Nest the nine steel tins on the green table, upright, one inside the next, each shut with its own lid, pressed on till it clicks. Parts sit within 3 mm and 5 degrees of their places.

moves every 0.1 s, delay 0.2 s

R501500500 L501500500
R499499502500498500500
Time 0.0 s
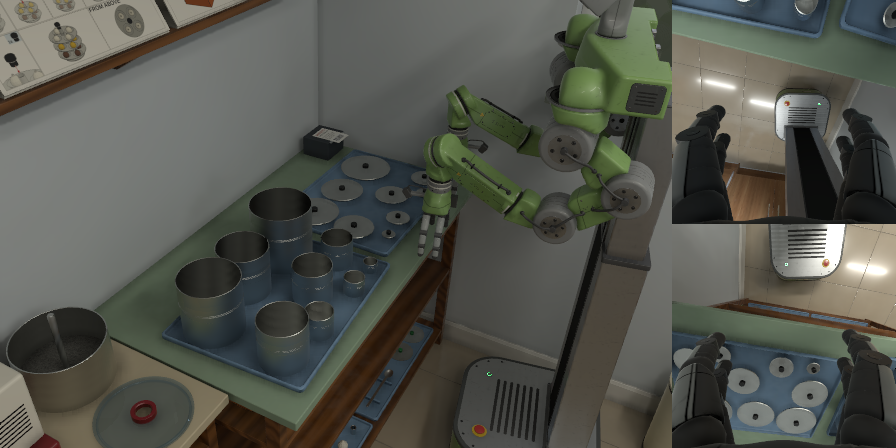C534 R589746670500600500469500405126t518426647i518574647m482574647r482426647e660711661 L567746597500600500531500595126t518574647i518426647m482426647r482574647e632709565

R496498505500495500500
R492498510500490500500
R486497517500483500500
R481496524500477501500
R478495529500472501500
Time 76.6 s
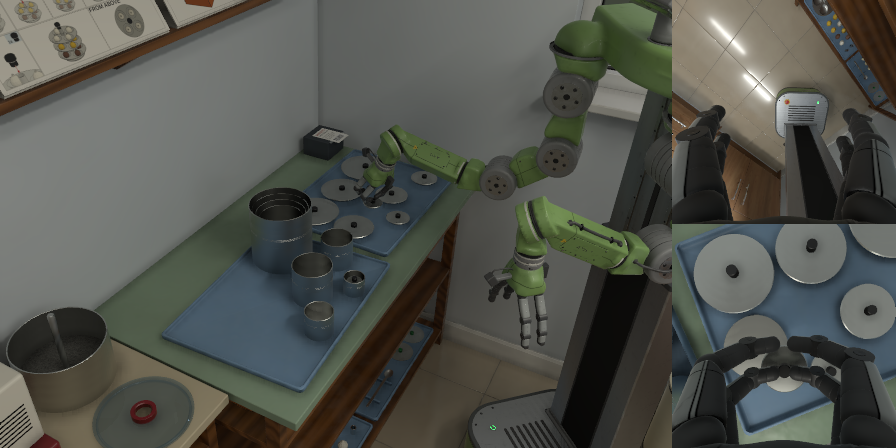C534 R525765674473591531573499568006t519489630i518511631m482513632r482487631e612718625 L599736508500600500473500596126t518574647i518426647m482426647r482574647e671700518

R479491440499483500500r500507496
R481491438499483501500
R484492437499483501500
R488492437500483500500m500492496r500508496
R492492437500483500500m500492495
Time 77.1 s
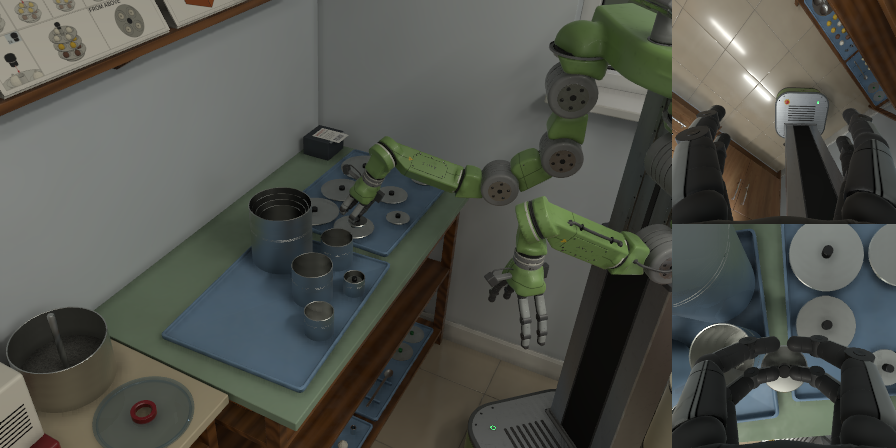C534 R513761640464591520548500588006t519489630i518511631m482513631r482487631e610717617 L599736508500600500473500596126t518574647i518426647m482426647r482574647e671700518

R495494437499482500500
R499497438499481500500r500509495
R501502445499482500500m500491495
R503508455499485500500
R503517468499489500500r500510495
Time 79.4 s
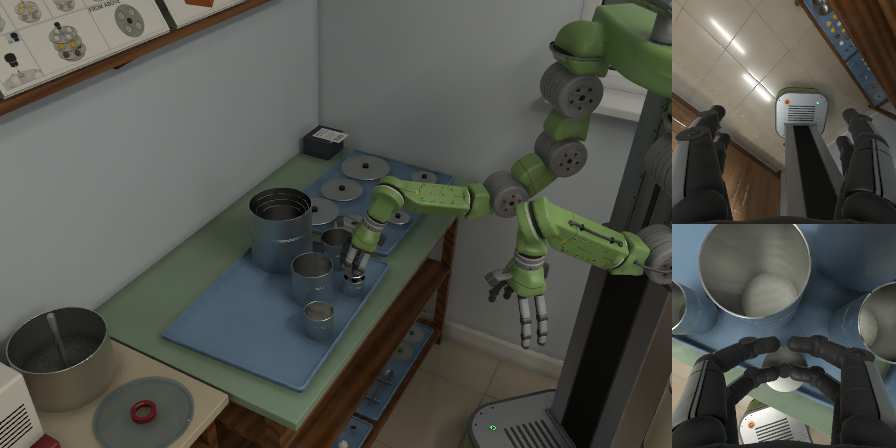C534 R511770595459591501504500600006t519489630i518511631m482513631r482487631e612719607 L599736508500600500473500596126t518574647i518426647m482426647r482574647e671700518

R501507500
R501506500
R501505500m500485491r500516490
R501505500
R501504500
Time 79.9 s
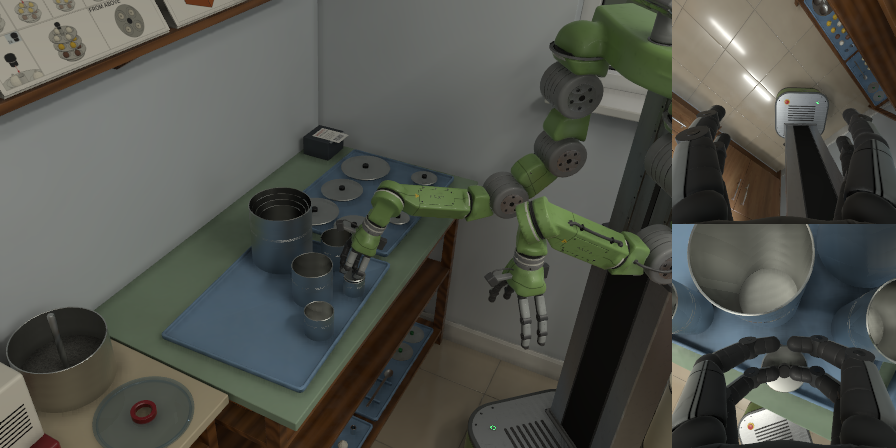C534 R511773595459591501504500600006t519489630i518511631m482513631r482487631e612720607 L599736508500600500473500596126t518574647i518426647m482426647r482574647e671700518

R501505500m500484491
R501507500r500517490
R501509500m500484491r500517490
R501511500
Rm500483491r500517490
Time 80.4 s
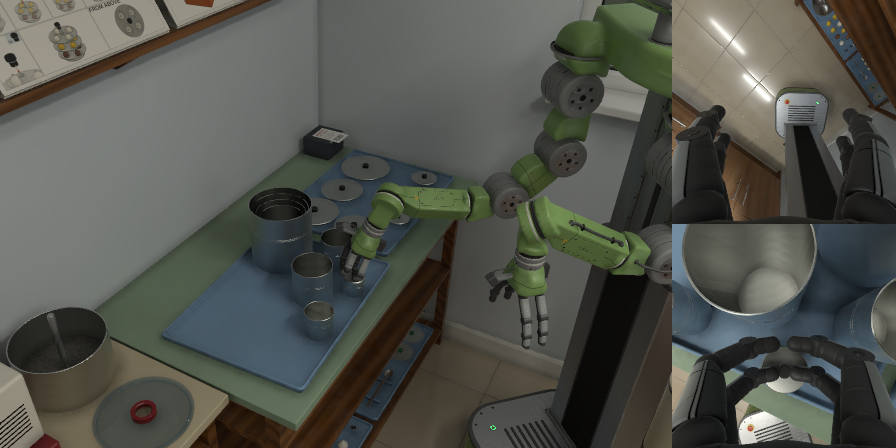C534 R510774595459591501504500600006t519489630i518511631m482513631r482487631e612720607 L600736508500600500473500596126t518574647i518426647m482426647r482574647e671700518

R502510500m500482491
Rr500517491
Rm500481491r500518491
hold
Rm500480491
hold
R502508501
R502506500m500479491r500519491
R502503500
R502501500m500479490
R502500500m500478489
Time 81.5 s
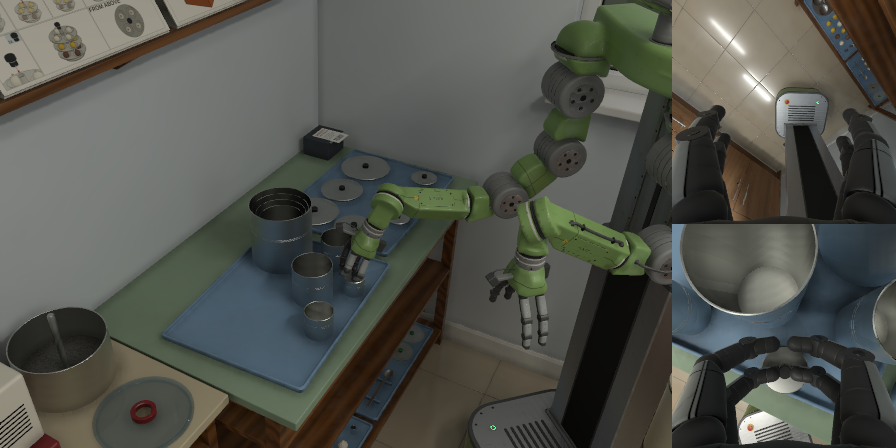C534 R510774595459591501503500600006t519489630i518511631m482514631r482487631e612720607 L600736508500600500473500596126t518574647i518426647m482426647r482574647e671700518

R502499500
R501497500r500519488
R501494500m500479487r500520487
R501487500
R501477499m500480485r500520486
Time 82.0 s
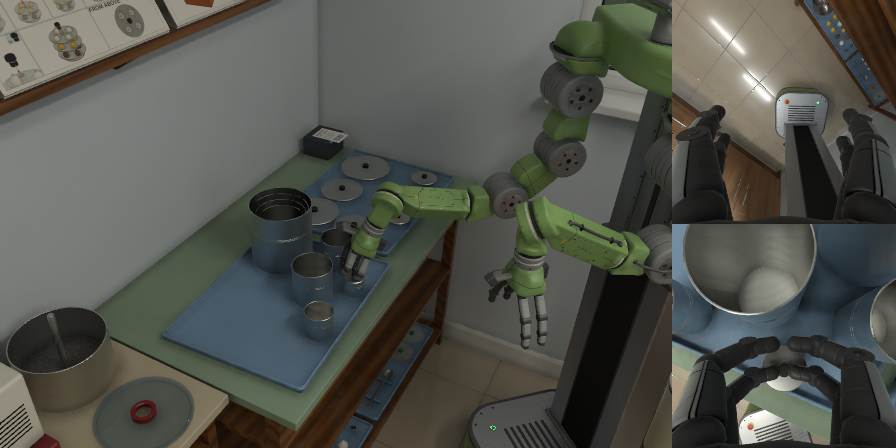C534 R510773595460591501503500600006t519489630i518511631m482512633r482487633e612720607 L599736508500600500473500596126t518574647i518426647m482426647r482574647e671700518

R499466497r500521485
R497457494500501500500
R495455490m500480484r500521484
R492458486500501499500
R488466479500502499500m500480483r500521483
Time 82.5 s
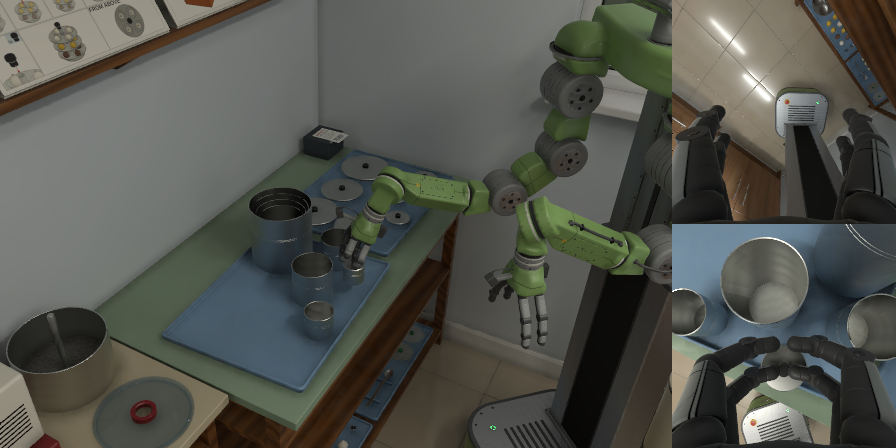C534 R509757593459591502504500600006t519489630i518511631m482512633r482487633e609715606 L599736508500600500473500596126t518574647i518426647m482426647r482574647e671700518

R484476471500503500500
R480485465500503500500r500521483
R477494460500503500500m500479483
R478499460500503500500
R481501465500503500500r500522483
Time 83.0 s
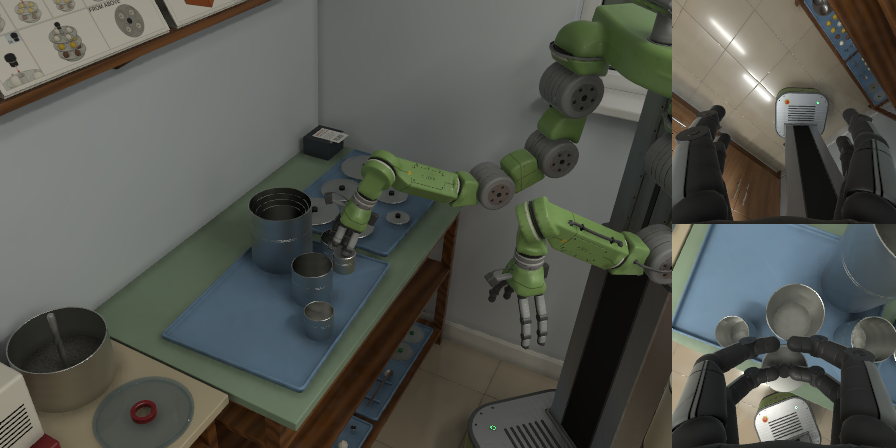C534 R500744578460591504509500600006t519489630i518511631m482513631r482487631e595706597 L599736508500600500473500596126t518574647i518426647m482426647r482574647e671700518

R486501473499502501500m500479483
R492501483499501501500m500478483
R497501492
R500500497m500478482r500522482
hold
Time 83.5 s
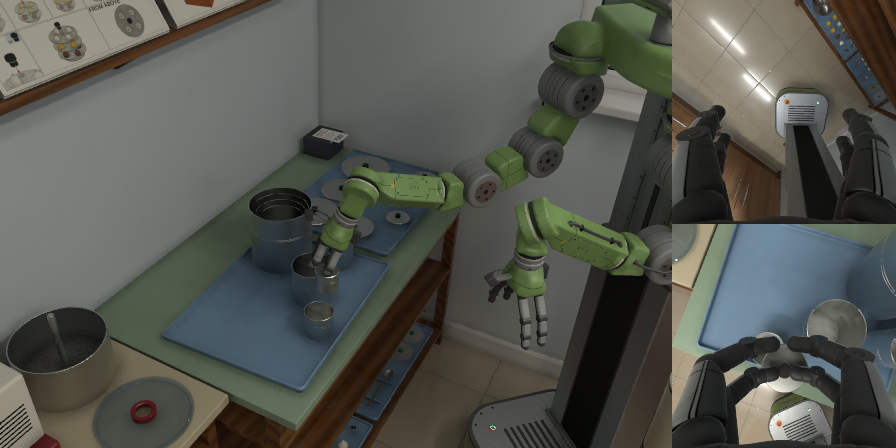C534 R492745563460592506513500599006t519489630i518511631m482513631r482487631e587700590 L599736508500600500473500596126t518574647i518426647m482426647r482574647e671700518

Rm500477482r500523482
hold
R499500498500501500500
R496502493
R494506488500501500500m500476482r500524482
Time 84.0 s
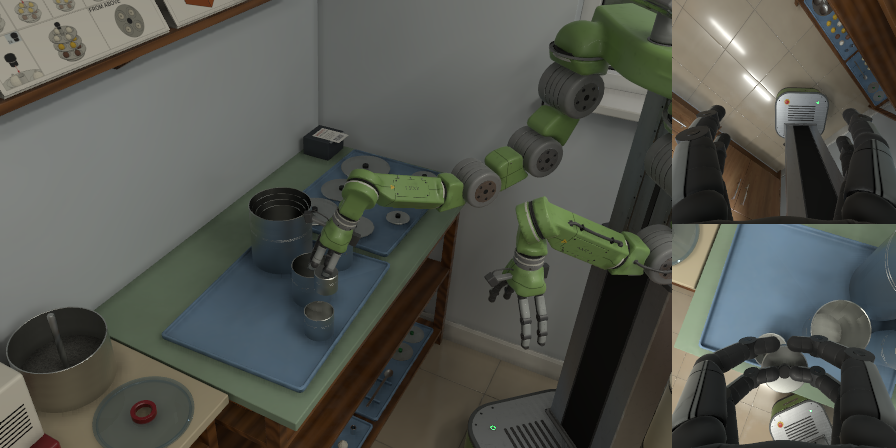C534 R491745562460591505513500599006t519489630i518511631m482513631r482487631e587699589 L599736508500600500473500596126t518574647i518426647m482426647r482574647e671700518

R492513485500502500500
R493518486
R496521491m500476481r500524481
R499522497
R501521499m500475481r500525481
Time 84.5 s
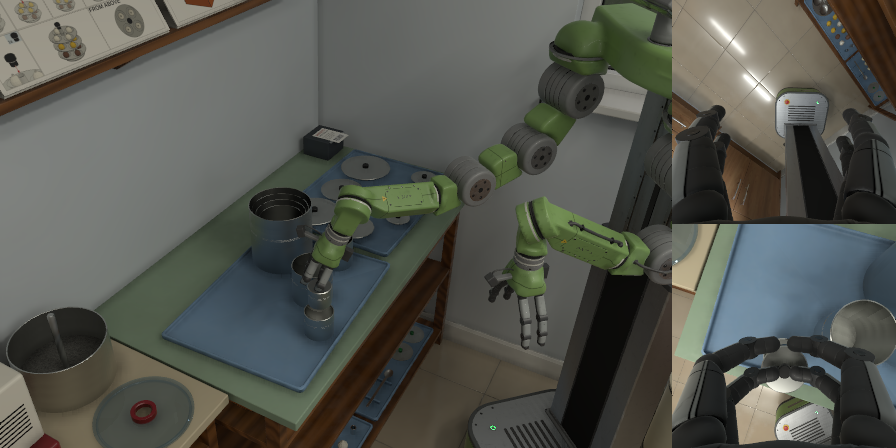C534 R487754556461592507516499599006t519489630i518511631m482513631r482487631e582696585 L599736508500600500473500596126t518574647i518426647m482426647r482574647e671700518

R502523501
R502528501
R502529501
R501522500m500474480
R501514501r500526480
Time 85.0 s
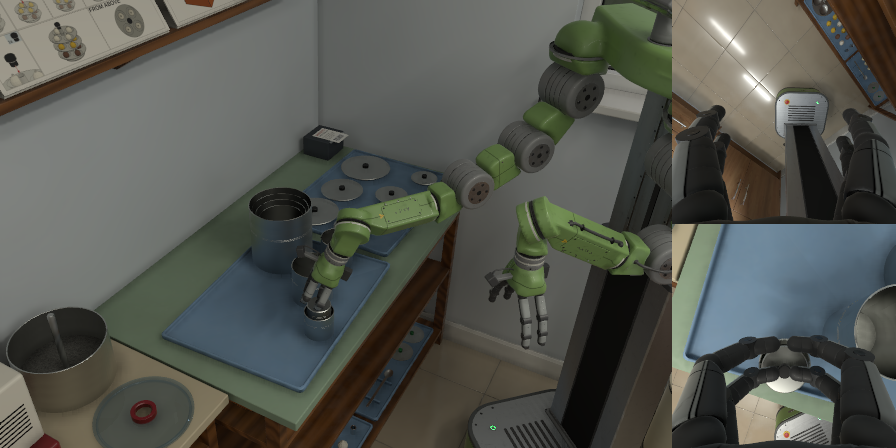C534 R487768556460592507515499599006t519489630i518511631m482513631r482487631e581698584 L599736508500600500473500596126t518574647i518426647m482426647r482574647e671700518

R501507501
hold
Rm500473480
hold
hold
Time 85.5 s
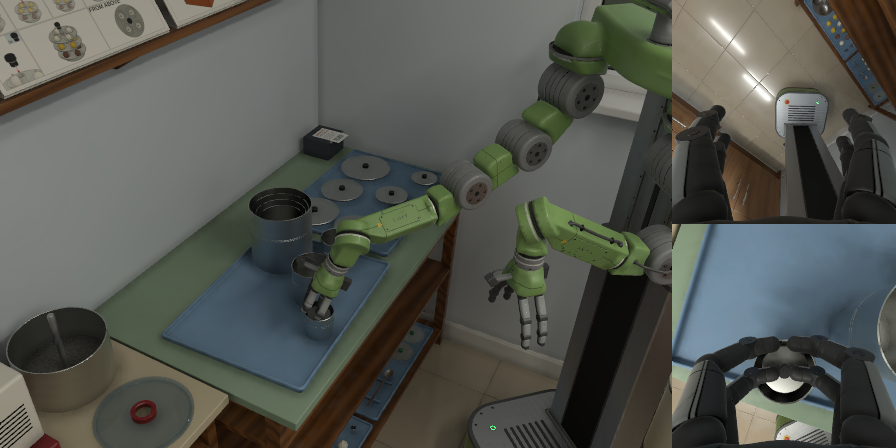C534 R487772556460591506515500599006t519489630i518511631m482513631r482487631e581698584 L599736508500600500473500596126t518574647i518426647m482426647r482574647e671700518

R501500501500501501500t500504500i500495500m500491495r500509495
R501501501m500497499r500503499
R502502501t500504500i500495500m500498499r500501499
R502502501t500504500i500496500m500499499r500501499
Rt500500499i500498499m500497499r500503499
R502501500i500497498m500496498r500504498
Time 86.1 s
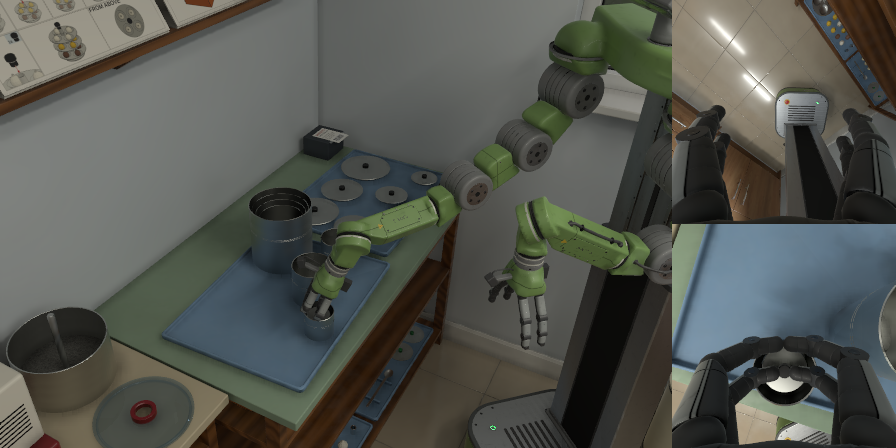C534 R487773556459591507516500599000t519493631i518507631m482513631r482487631e581698584 L599736508500600500473500596126t518574647i518426647m482426647r482574647e671700518

hold
R501501501t500501499i500498498
hold
Rt500498500i500502500m500499499r500501499
Rt500492500i500510500m500504499r500496499
R501500501t500488502i500514501m500507500r500493500
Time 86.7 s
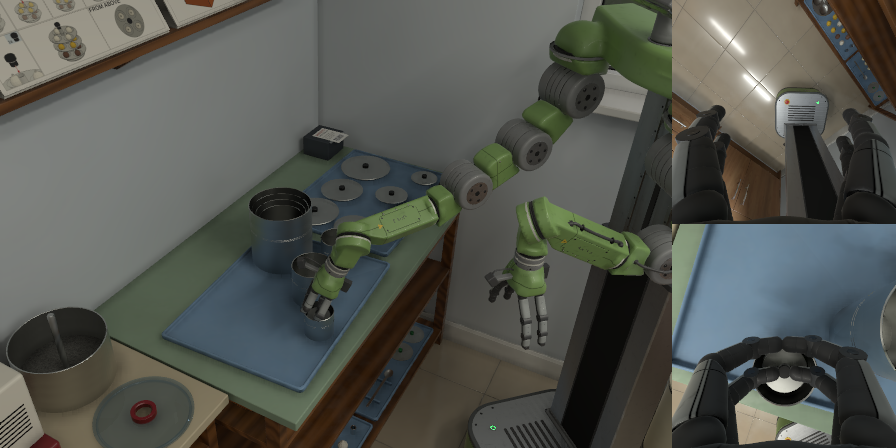C534 R487773556460591507516500599000t519492630i518506630m482513631r482487631e581698584 L599736508500600500473500596126t518574647i518426647m482426647r482574647e671700518

Rt500490501m500508500r500492500
Rm500507500r500493500
Ri500503500r500495501
Rm500504501r500496501
R502499500
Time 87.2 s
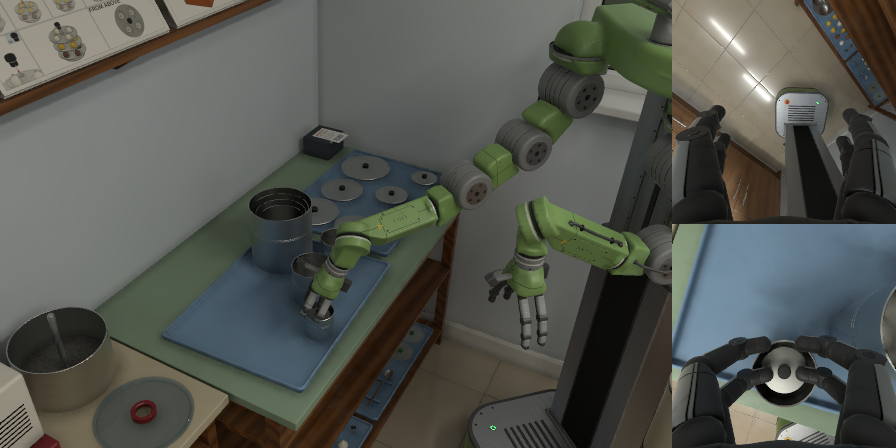C534 R487773556460591507516500599025t519479631i518520631m482521630r482479630e581698584 L599736508500600500473500596126t518574647i518426647m482426647r482574647e671700518

R502493501i500501500
R501485502
R501474504499501500500m500499500r500501500
R502468509500502500500m500498500r500502500
R503473518500505500500
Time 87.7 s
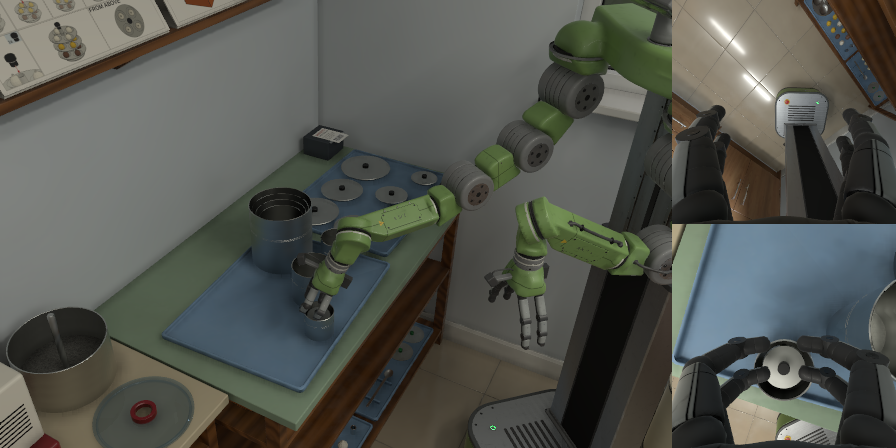C534 R487767556460591506517501599026t519479631i518521631m482523631r482477631e582699585 L599736508500600500473500596126t518574647i518426647m482426647r482574647e671700518

R504481528500507500500
R506490542500510499500
R507495556500513499500
R509498564501515500500
R512498567501515500500
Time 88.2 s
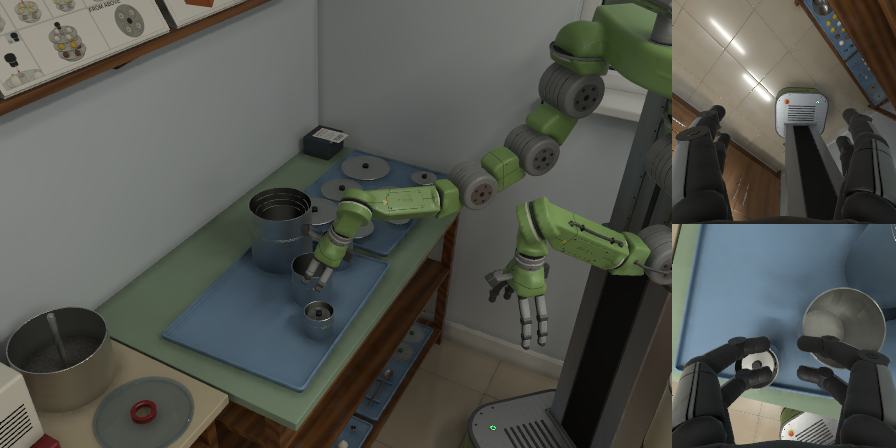C534 R490758575461591512532501595026t519479631i518521631m482521631r482479631e587704593 L599736508500600500473500596126t518574647i518426647m482426647r482574647e671700518

R515499567501515500500
R517500567501515499500
R518501566501514499500
R520502565500513500500
R523504564500513500500
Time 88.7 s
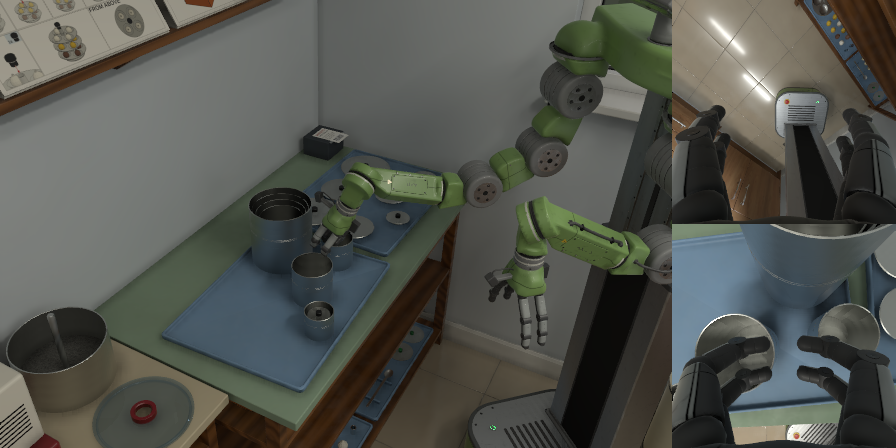C534 R498758611466591522556501583026t519479631i518521631m482521631r482479631e595710607 L599736508500600500473500596126t518574647i518426647m482426647r482574647e671700518

R526506564501513499500
R529508562501513499500
R531508560501513500500
R534510558501512500500
R537511556501512500500
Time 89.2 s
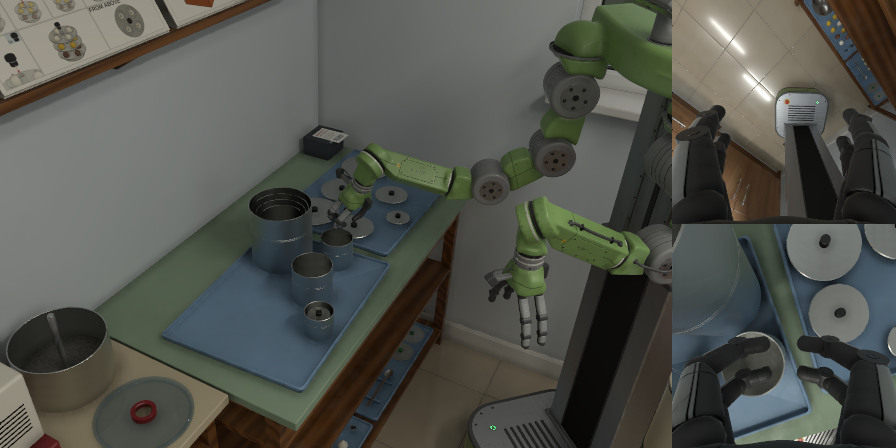C534 R512762646472592529574501567026t519479631i518521631m482521631r482479631e605716617 L599736508500600500473500596126t518574647i518426647m482426647r482574647e671700518

R540512554501512499500
R541513552501512499500
R544514548501512500500
R546515544501512500500
R541515536501510500500
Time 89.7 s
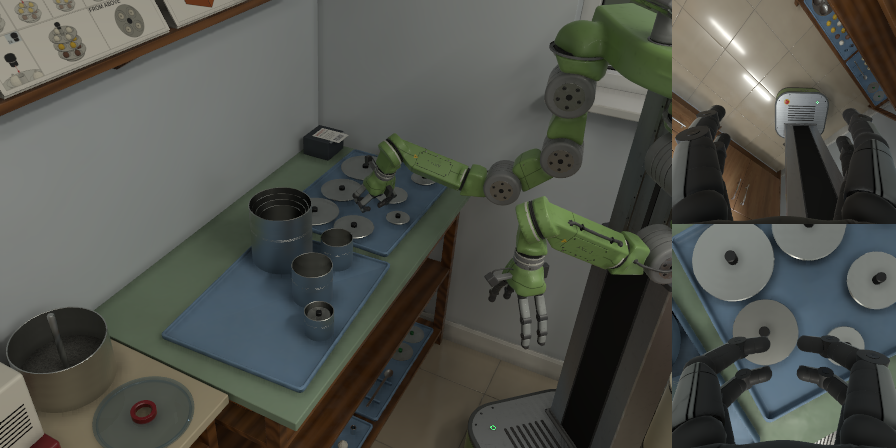C534 R534769675480592535587501549026t519479631i518521631m482521631r482479631e617720623 L599736508500600500473500596126t518574647i518426647m482426647r482574647e671700518

R535517528501509499500
R526522519501507499500
R517526511501504500500
R509521505
R503514501500501500500
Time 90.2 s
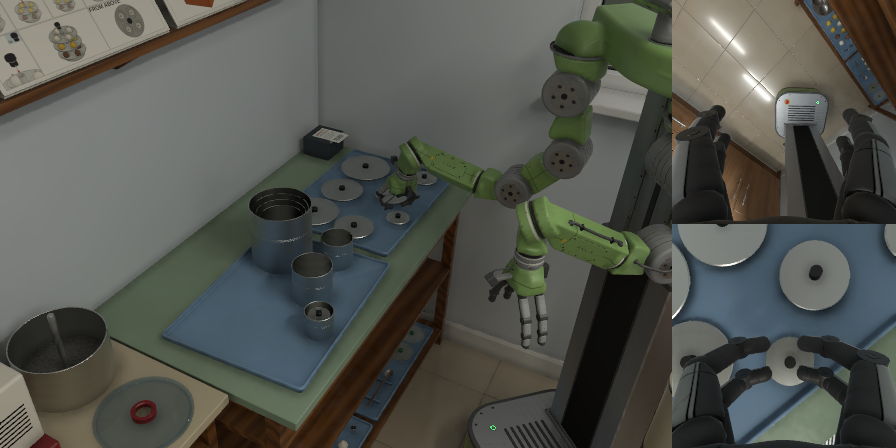C534 R551781690485591538593500536026t519479631i518521631m482521631r482479631e624724624 L599736508500600500473500596126t518574647i518426647m482426647r482574647e671700518

R502508500
R501504500
hold
hold
R501499499
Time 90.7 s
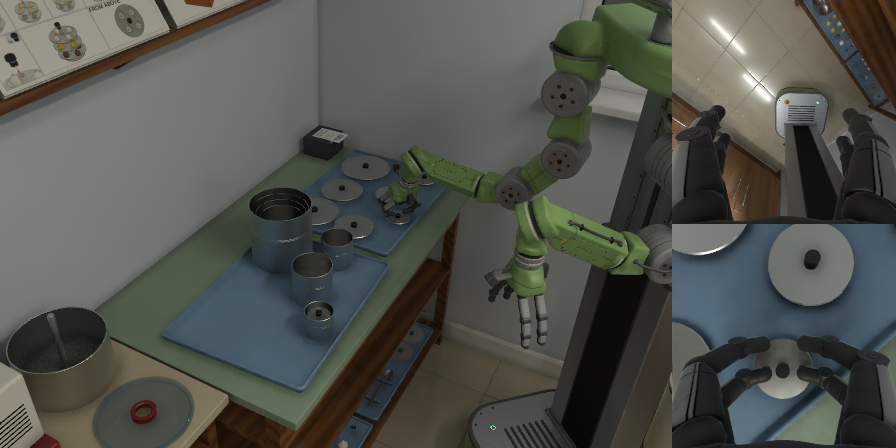C534 R551786690486592538593500536026t519479631i518521631m482521631r482479631e624724624 L599736508500600500473500596126t518574647i518426647m482426647r482574647e671700518

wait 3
R500499500t500504500i500495500m500495500r500505500
R499499500
Rt500504500i500495500m500495500r500505500
Rt500503500i500495500m500495500r500505500
R501499500t500503500i500495500m500495500r500505500
Rt500503500m500496500r500504500
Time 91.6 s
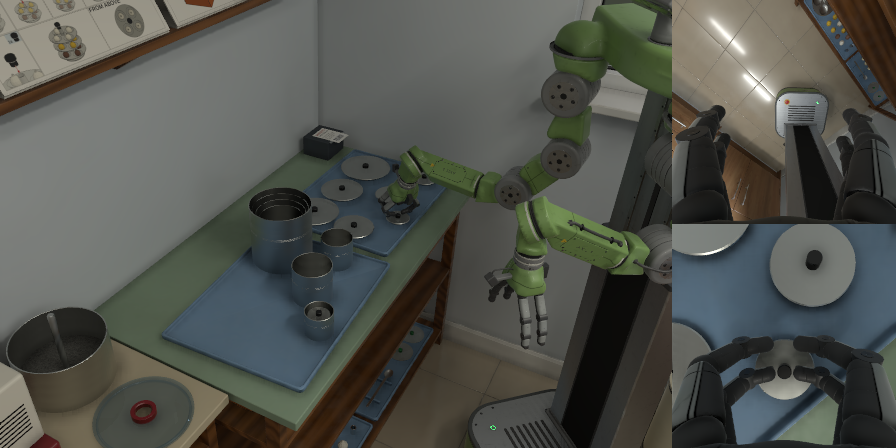C534 R551786690486592538593500536017t519484631i518516631m482516631r482484631e624724624 L599736508500600500473500596126t518574647i518426647m482426647r482574647e671700518

Rt500504500
Rt500500499i500497498m500496498r500504498
R501498500t500502497i500493496m500492495r500508495
R501495500t500503497i500492495m500490494r500510494
R500487499t500502498i500495497m500491495r500509495
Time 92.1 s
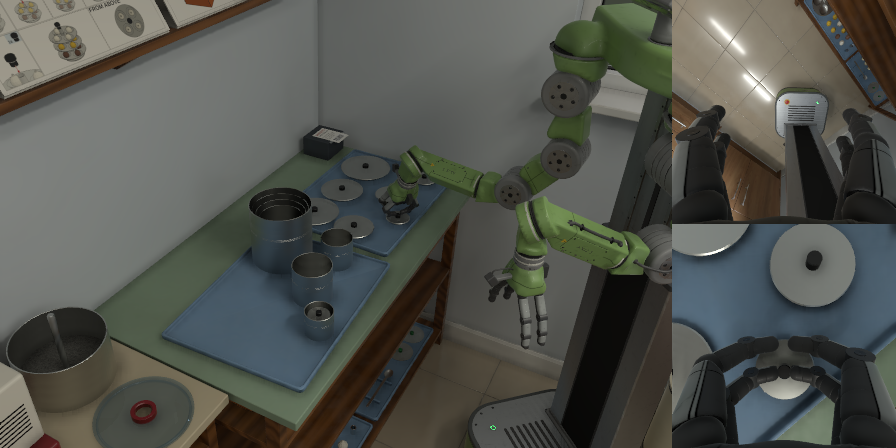C534 R551785690486592538593500536008t519487630i518511630m482514631r482486631e624724624 L599736508500600500473500596126t518574647i518426647m482426647r482574647e671700518

R499478497i500499499
R493472494500498500500t500499502i500507504m500498499r500502499
R486471488500496500500m500497499
R476474480500493500500t500499502r500503499
R467479471500491500500
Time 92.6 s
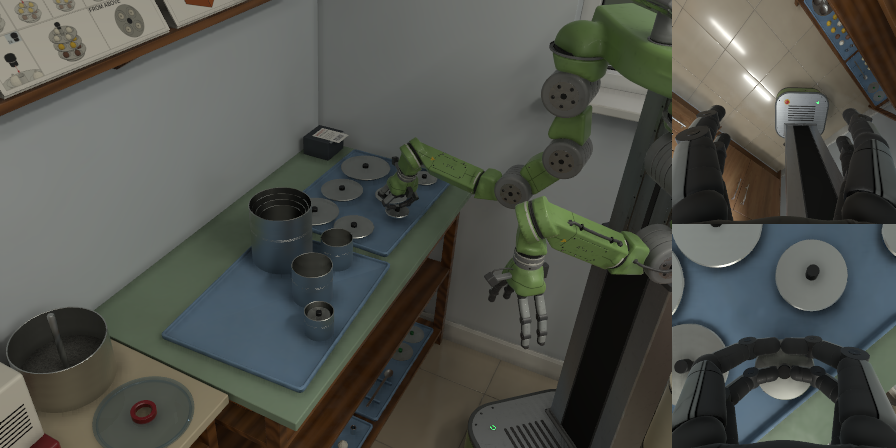C534 R548776688485591538593500538003t519489629i518508629m482514631r482486631e623722624 L599736508500600500473500596126t518574647i518426647m482426647r482574647e671700518

R461482464500490500500m500496499r500504499
R458482458500489500500
R460482453500489500500m500495498r500505498
R463482451499489500500
R465484449499489500500m500495497
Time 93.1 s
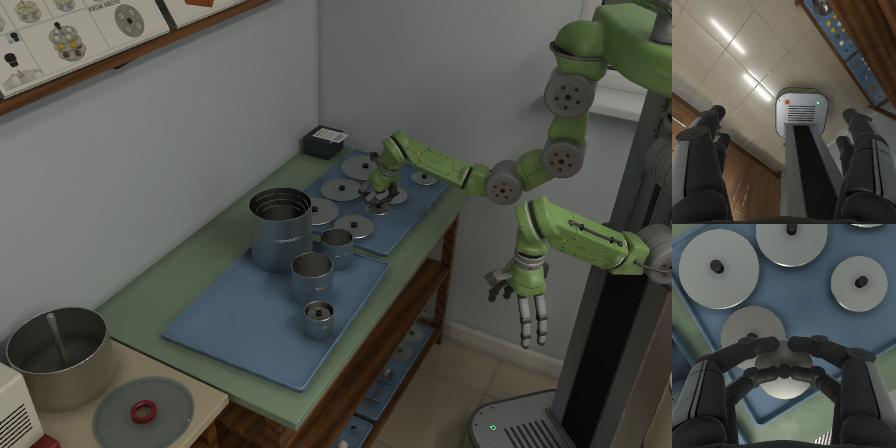C534 R528765670479591535584499554008t519488630i518512630m482513632r482487632e612718622 L599736508500600500473500596126t518574647i518426647m482426647r482574647e671700518

R467487447499488501500m500494497
R469490444499488501500r500506497
R471492443500488501500m500494496
R474494442500488501500m500493496r500507497
R477496441499488500500
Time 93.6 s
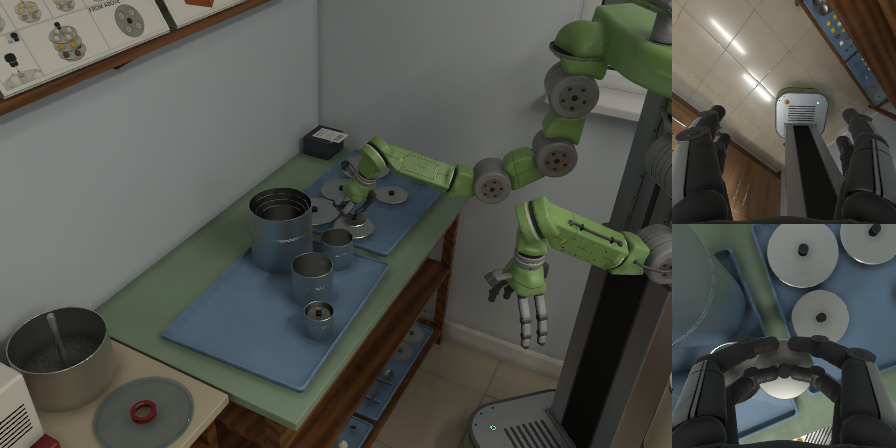C534 R509758640472591529571500570008t519488630i518512630m482513632r482487632e601713615 L599736508500600500473500596126t518574647i518426647m482426647r482574647e671700518

R479496440499488500500m500493496r500507496
R481496439499488501500r500508495
R483495438499487501500m500492495
R486496438499487500500
R488496437500486501500r500509495
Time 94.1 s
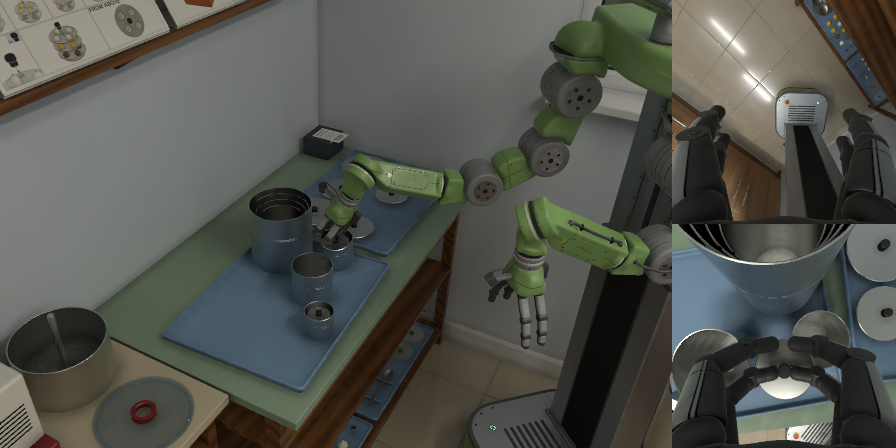C534 R496756607466591522553499585008t519488630i518512630m482513632r482487632e592708604 L599736508500600500473500596126t518574647i518426647m482426647r482574647e671700518

R489496437500486501500m500491495
R491497439499486500500
R493497442499486500500r500510494
R496501452499488501500m500490495
R497506462499490501500
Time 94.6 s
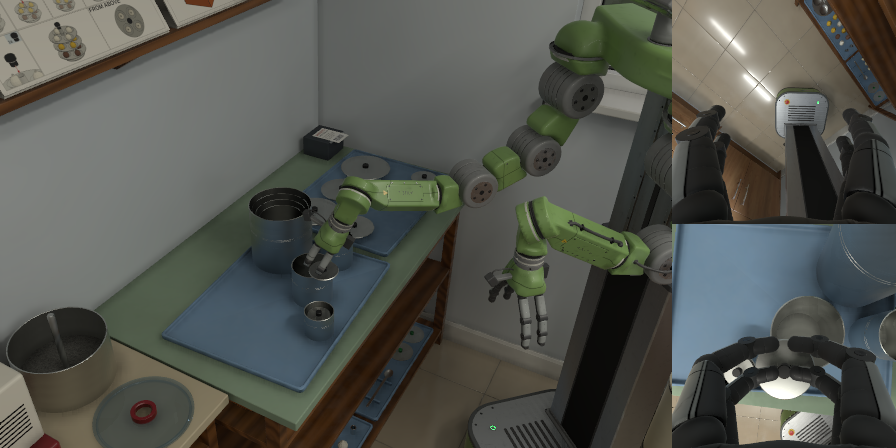C534 R489755572462591513530499595008t519488630i518512630m482513631r482486632e585700590 L599736508500600500473500596126t518574647i518426647m482426647r482574647e671700518

R499514475499493500500m500490494r500511493
R499519486499495500500
R500519494m500489494r500512493
R501514498499499501500
R501507501
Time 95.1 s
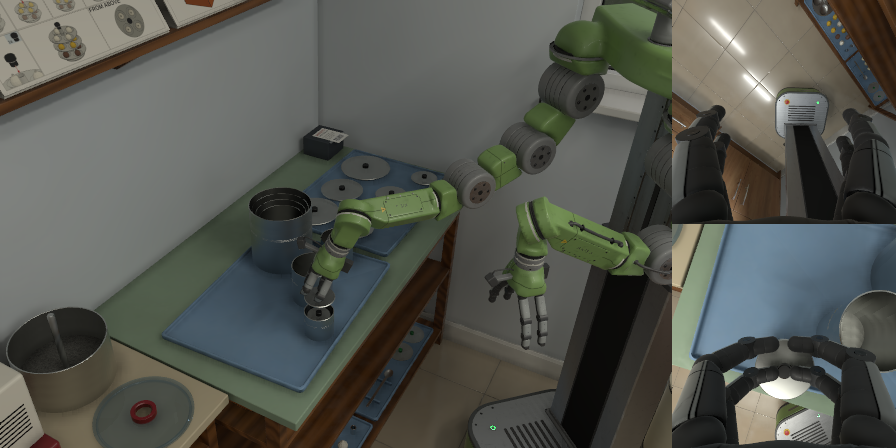C534 R488762556460592507516499599008t519488630i518512630m482513631r482487631e582698584 L599736508500600500473500596126t518574647i518426647m482426647r482574647e671700518

Rm500488493r500513492
hold
Rm500487493
hold
Rm500487492r500514491
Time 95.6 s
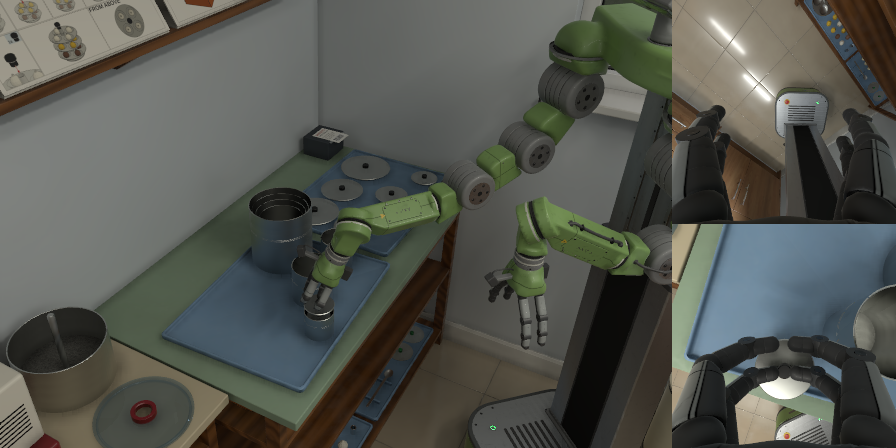C534 R487764556460591507516500599008t519488630i518512630m482513631r482487631e582698585 L599736508500600500473500596126t518574647i518426647m482426647r482574647e671700518

R501502500
R501505500m500486492
R501507500r500515491
R501507500
R501506501m500485491
R501505501r500515490
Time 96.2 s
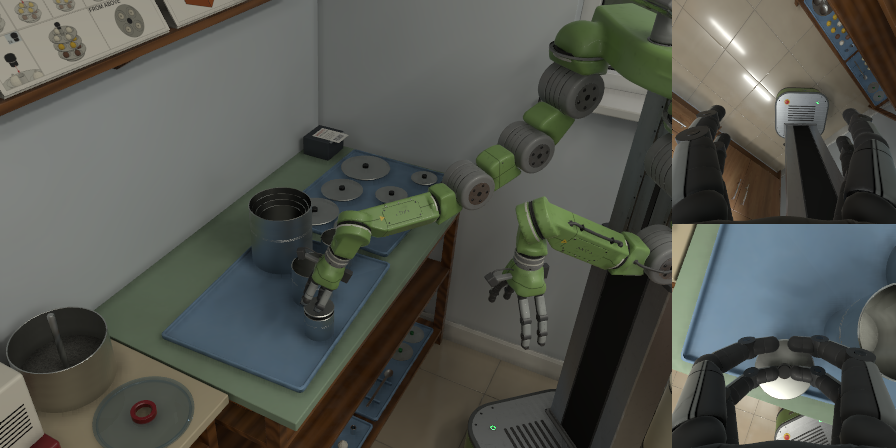C534 R487767556460591507516500599008t519488630i518512630m482514631r482487631e582698584 L599736508500600500473500596126t518574647i518426647m482426647r482574647e671700518

R501505501r500516490
R501504501m500484490
R501506501r500516490
R501508501
R501509501m500483490r500517490
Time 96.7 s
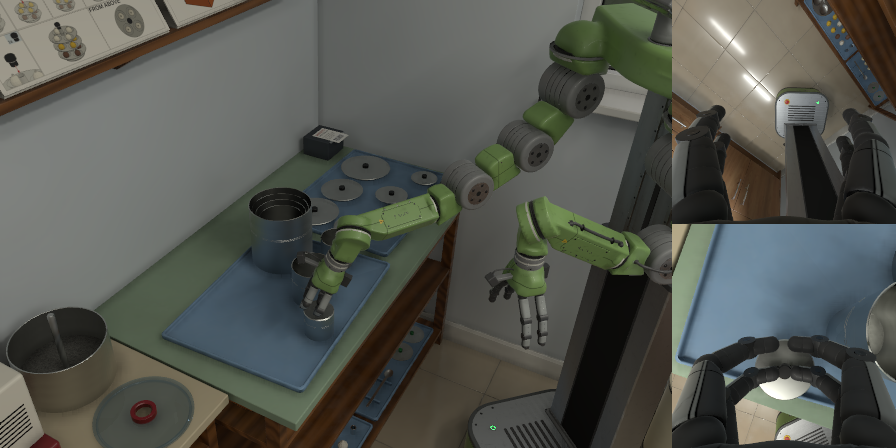C534 R487769556459591506515500599008t519488630i518512630m482514631r482487631e581698584 L600736508500600500473500596126t518574647i518426647m482426647r482574647e671700518

R501511501
R502512502m500481491
hold
Rm500480491
Rm500479491
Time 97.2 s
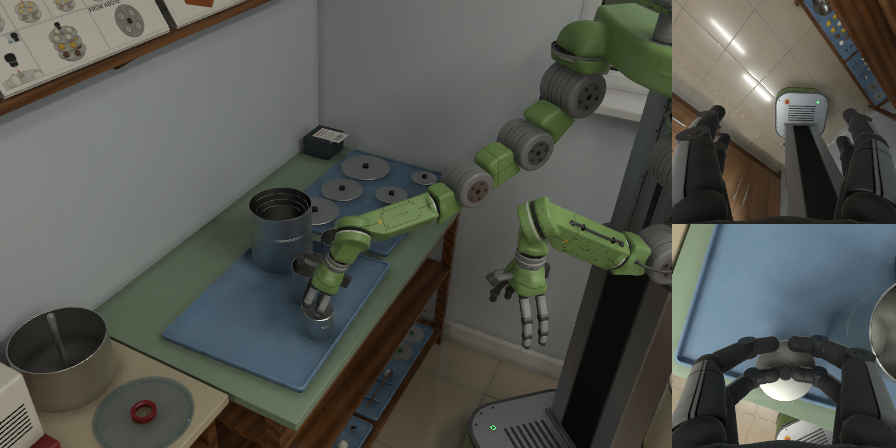C534 R487770555459591506515500599008t519488630i518512630m482515630r482487629e580697584 L600736508500600500473500596126t518574647i518426647m482426647r482574647e671700518

Rr500517491
Rm500478491r500518492
hold
R502509501m500477491
R502507501m500477491
R502505501m500477490
R501502501m500477490r500519491
R501501500m500477489
R501500500m500477488
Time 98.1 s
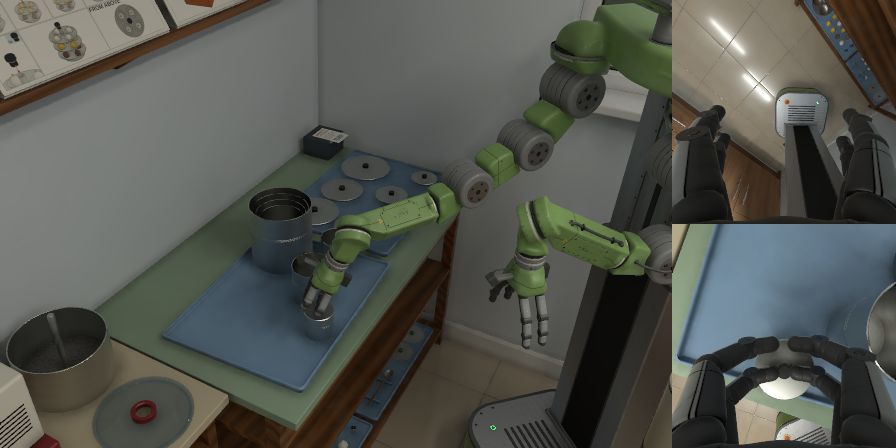C534 R487769556460591506515500599008t519488630i518512630m482513632r482486632e581697584 L599736508500600500473500596126t518574647i518426647m482426647r482574647e671700518

R502498500r500521488
R501495501m500478486
R501485501
R501472503m500479484r500522485
R503461507500501500500
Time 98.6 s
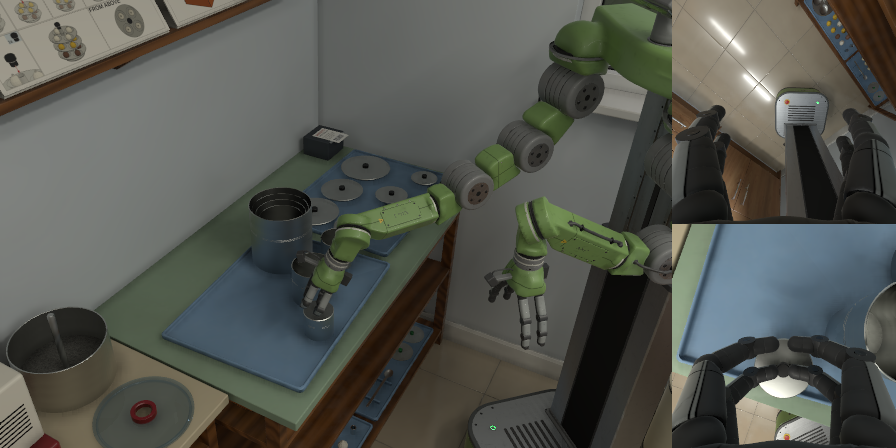C534 R487766556460591507515500599008t519488630i518512630m482512633r482485634e582698584 L599736508500600500473500596126t518574647i518426647m482426647r482574647e671700518

R504453513500503500500r500522484
R504453519500504500500m500480483r500523483
R505459527500505499500r500523482
R506470536500507499500m500480482r500523482
R507479545500508499500r500523481
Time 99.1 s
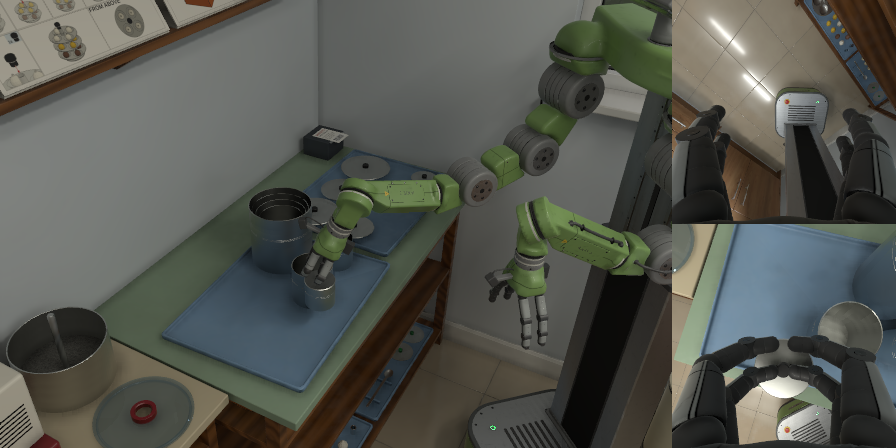C534 R489744564460591508520500598008t519488630i518512630m482512632r482486633e585698589 L599736508500600500473500596126t518574647i518426647m482426647r482574647e671700518

R508487551501509499500
R509493554501510499500m500479482r500523481
R510497555500511500500
R510498555500511500500
R510498554501510499500m500477482r500523482
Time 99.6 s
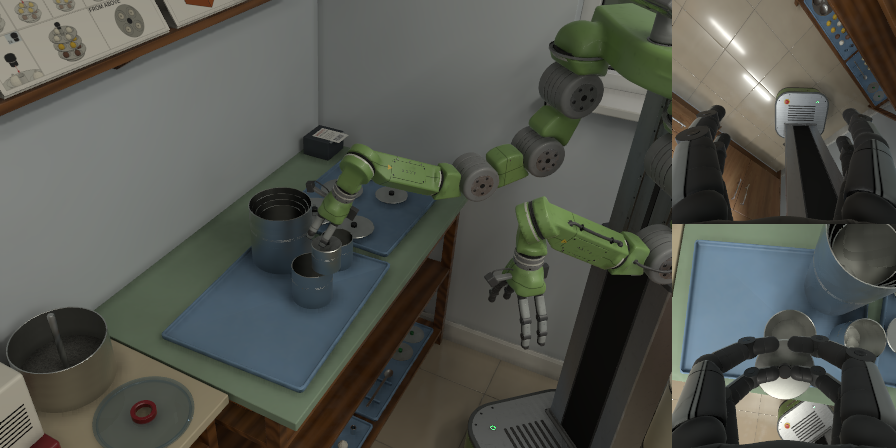C534 R493738591461591514537501593008t519488630i518512630m482514631r482487631e590701600 L599736508500600500473500596126t518574647i518426647m482426647r482574647e671700518

R509498553501510499500
R509498550501510500500m500476481
R508498545500509500500r500523481
R507499535500506499500
R505499522501504500500
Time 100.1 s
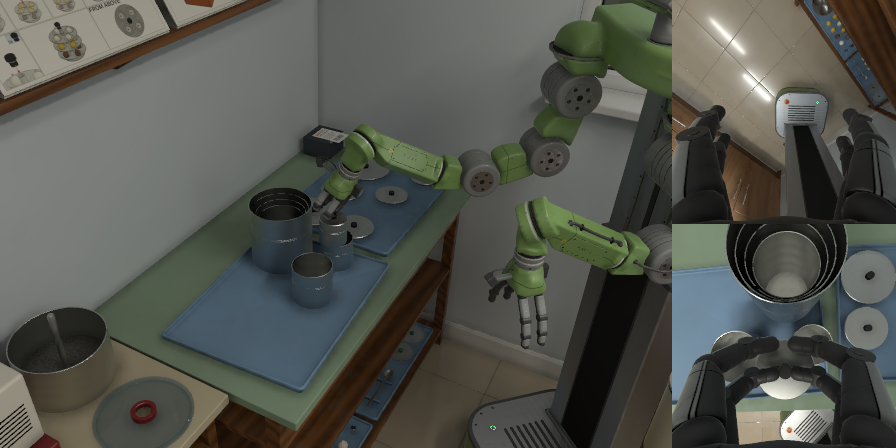C534 R497738619465591521553501585008t519488630i518512630m482514631r482487631e593704610 L599736508500600500473500596126t518574647i518426647m482426647r482574647e671700518

R504500512501503500500m500475480
hold
hold
Rm500474479
hold
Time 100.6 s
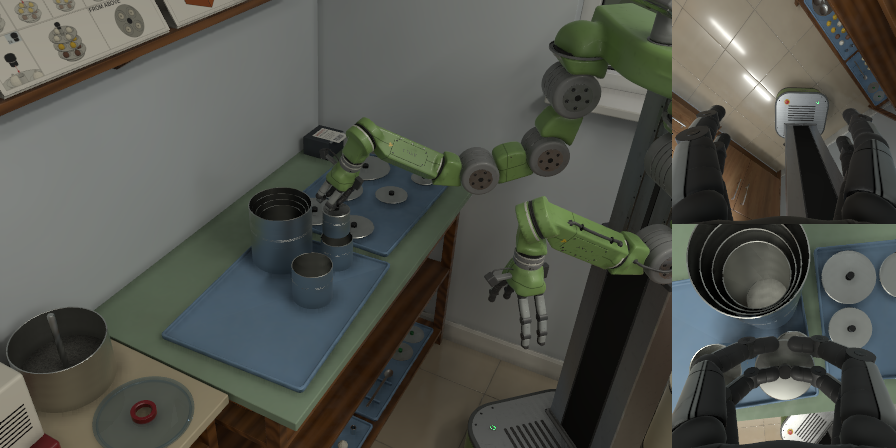C534 R498738626466591523556500583008t519488630i518512630m482514631r482487631e593704612 L599736508500600500473500596126t518574647i518426647m482426647r482574647e671700518

Rr500524480
R502500503m500473478
R503502508500501500500
R503508511500502500500
R503514512500502500500r500525480
R503518510500502500500
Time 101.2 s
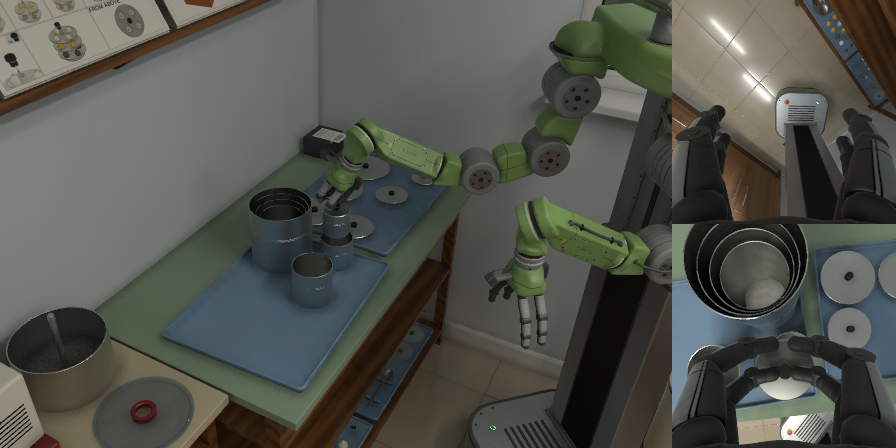C534 R499739628466591523557500582008t519488630i518512630m482514631r482487631e594705613 L599736508500600500473500596126t518574647i518426647m482426647r482574647e671700518

R502519505
R501521501
R501525500
R501529499
R501532499r500526479
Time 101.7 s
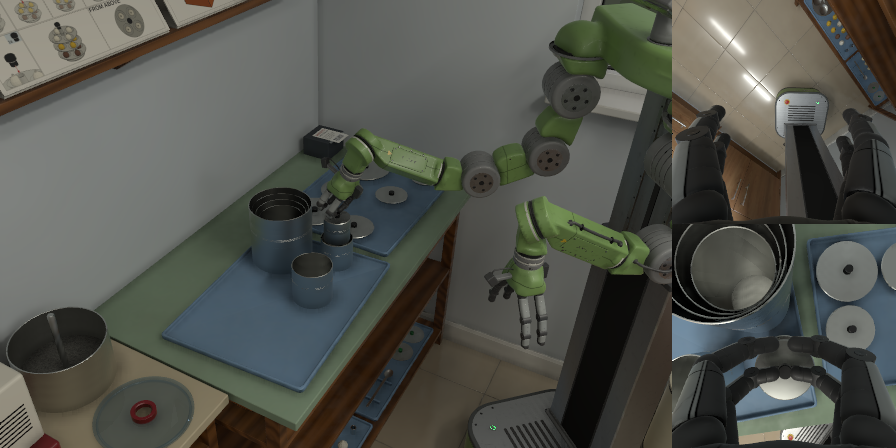C534 R499751631467591524559500581008t519488630i518512630m482514631r482487631e596709614 L599736508500600500473500596126t518574647i518426647m482426647r482574647e671700518

R502529499
R502522500
R502513500
R501506499
R501502499
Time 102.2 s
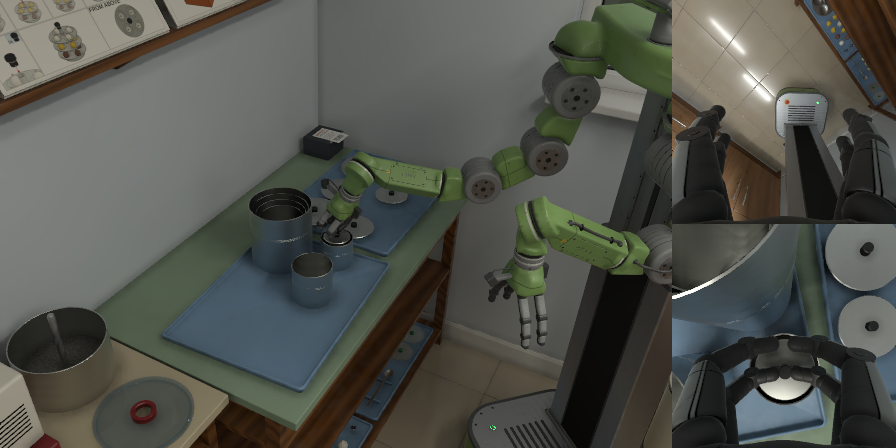C534 R499766631468591524559500581008t519488630i518512630m482514631r482487631e597713614 L599736508500600500473500596126t518574647i518426647m482426647r482574647e671700518

hold
hold
hold
R502499500t500504500i500495500m500490494r500509495
R502500500m500496498r500503498
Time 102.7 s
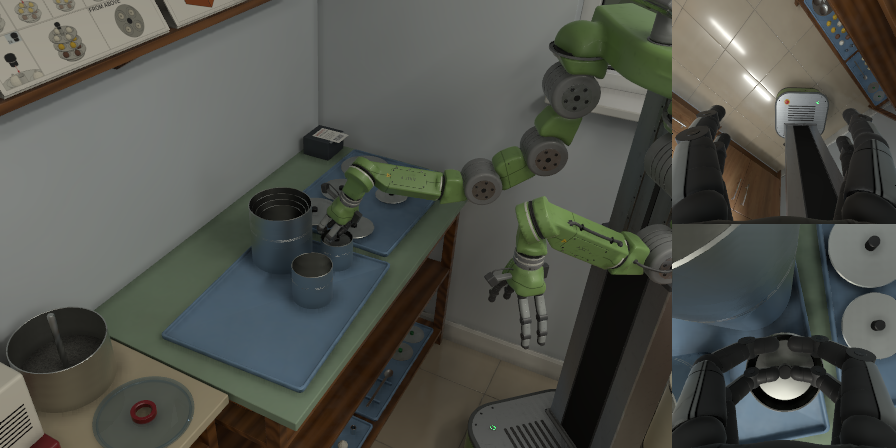C534 R499768631467591524559500581008t519488630i518512630m482514631r482487631e597713614 L599736508500600500473500596126t518574647i518426647m482426647r482574647e671700518

R501501500t500504500i500495500m500498499r500501499
R501502500t500504500i500495500m500499499
Ri500497500r500501499
Rt500499499i500499499m500497499r500502499
Rt500500498i500497497m500496498r500504498
hold
